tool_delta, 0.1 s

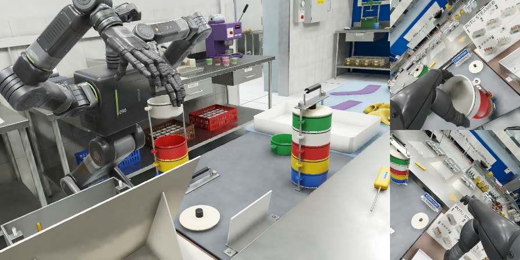R -141 144 734, 0 100 0, 79 0 -61, 96, tips 15 -36 106, 21 130 107, 4 130 108, -13 130 105, -31 124 85. L -124 252 986, 0 100 1, -67 -1 74, 96, tips 16 13 122, 21 -109 122, 4 -108 125, -13 -105 122, -28 -103 103. Base. Camera 542, -3 34 94, 100 9 0

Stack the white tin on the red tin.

R500500500i500500500m500500501r500500500l500502499 L500500504500500500496t498488502i499509503m501513502r501504501l500500500 B500500500
